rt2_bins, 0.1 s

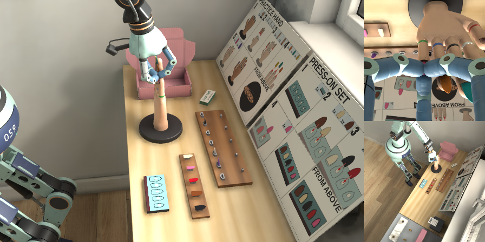R 463 64 208, 20 9 -98, 27 95 14, 2, tips 0 -9 133, 7 4 133, -9 5 132. Camera 586 -786 747, -5 78 -62, 100 8 2

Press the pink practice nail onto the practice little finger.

0 129 128 127 128 128 128 255 128 128 128 128 128 128 128 128 128
